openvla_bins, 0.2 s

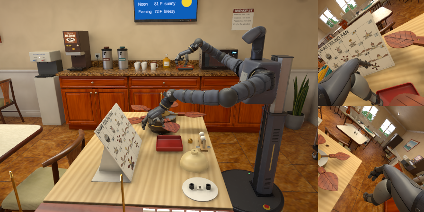R 185 -343 1831, -16 93 32, -98 -18 1, 44, tips 15 17 124, 24 76 126, 6 77 126, -10 41 66, -22 39 60. L -32 121 1311, 0 92 39, 98 -7 16, 96, tips 15 12 123, 23 -105 125, 6 -106 125, -10 -40 66, -22 -39 59. Base. Camera 1437, -1 -95 -32

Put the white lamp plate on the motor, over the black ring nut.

128 128 128 128 128 128 118 128 128 128 128 128 128 128 128 128 128 128 128 128 128 128 117 147 92 136 133 130 255 128 128 128 128 128 128 128 128 128 128 128 128 128 128 128 128 128 128
